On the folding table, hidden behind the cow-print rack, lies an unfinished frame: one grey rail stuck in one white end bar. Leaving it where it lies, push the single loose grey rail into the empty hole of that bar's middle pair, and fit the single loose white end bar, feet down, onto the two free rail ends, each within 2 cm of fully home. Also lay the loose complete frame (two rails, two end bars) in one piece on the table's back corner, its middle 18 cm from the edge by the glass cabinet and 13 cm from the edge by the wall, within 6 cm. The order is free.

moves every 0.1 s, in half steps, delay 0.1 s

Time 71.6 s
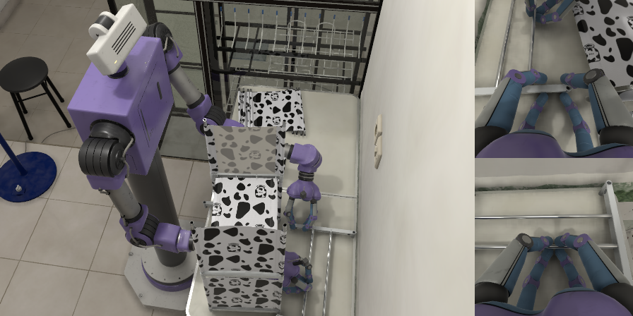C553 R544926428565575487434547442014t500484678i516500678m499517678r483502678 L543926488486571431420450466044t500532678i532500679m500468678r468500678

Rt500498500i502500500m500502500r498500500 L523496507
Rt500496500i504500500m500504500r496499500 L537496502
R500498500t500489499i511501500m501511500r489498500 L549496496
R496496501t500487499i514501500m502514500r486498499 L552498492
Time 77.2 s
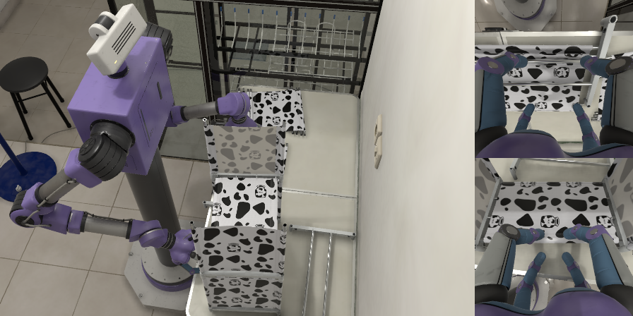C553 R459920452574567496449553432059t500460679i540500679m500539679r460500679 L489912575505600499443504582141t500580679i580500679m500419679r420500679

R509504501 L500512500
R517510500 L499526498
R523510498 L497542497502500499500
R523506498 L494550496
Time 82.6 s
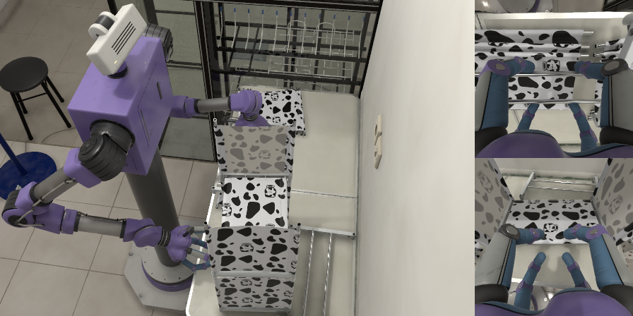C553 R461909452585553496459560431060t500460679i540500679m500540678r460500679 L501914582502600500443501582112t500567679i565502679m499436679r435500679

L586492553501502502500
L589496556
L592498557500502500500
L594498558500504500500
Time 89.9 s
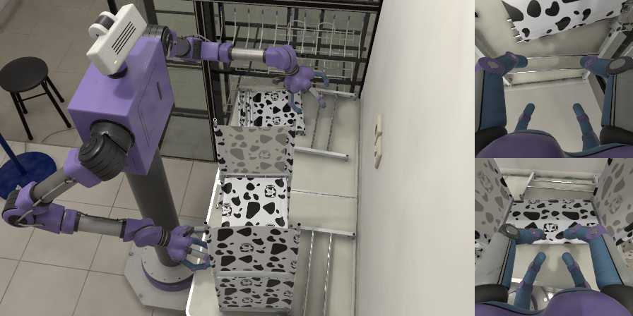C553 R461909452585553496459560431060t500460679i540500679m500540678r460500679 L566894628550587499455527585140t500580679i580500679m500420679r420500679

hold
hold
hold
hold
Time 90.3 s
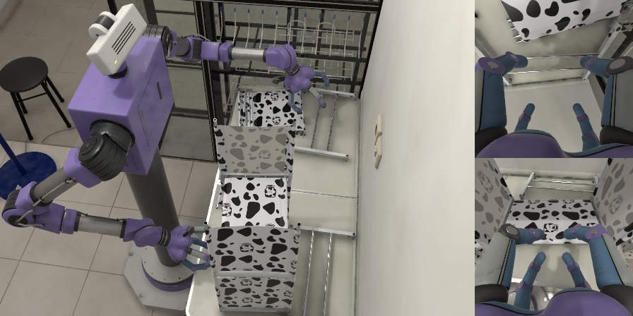C553 R461909452585553496459560431060t500460679i540500679m500540678r460500679 L566894628550587499455527585140t500580679i580500679m500420679r420500679

hold
hold
hold
hold
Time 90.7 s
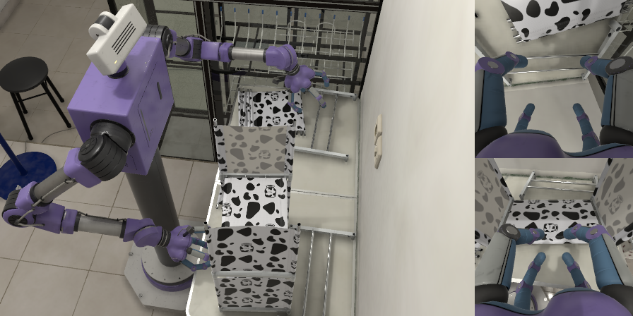C553 R461909452585553496459560431060t500460679i540500679m500540678r460500679 L566894628550587499455527585140t500580679i580500679m500420679r420500679

done
